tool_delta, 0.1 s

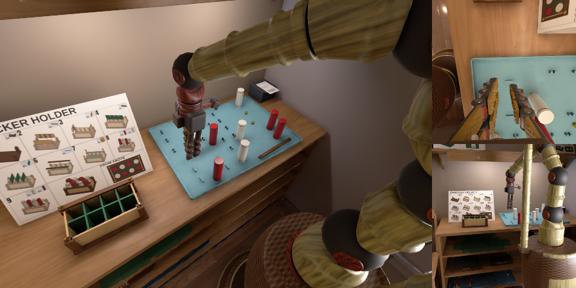R -51 504 453, -2 100 0, -57 -1 82, 20. Base. Camera 1458, 5 72 69, 100 -7 0

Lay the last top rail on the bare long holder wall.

R436489497501498499500
